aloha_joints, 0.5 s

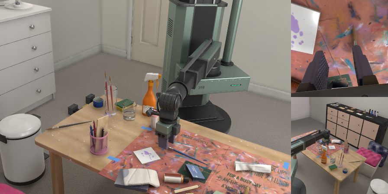R joints 39 123 109 2 -90 -79, 546 -392 481, 2 2 -100, -64 77 0, 40. Torso joints 194. Base. Camera 1518 -793 1225, -85 26 -46, 26 96 6
[0.678, 0.123, 0.109, 0.032, -1.568, -1.377, 0.43, 0.194, 0.000, 0.000, 0.000]

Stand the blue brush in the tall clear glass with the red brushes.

[0.737, 0.108, 0.094, 0.329, -1.542, -1.463, 0.43, 0.193, 0.000, 0.000, 0.000]
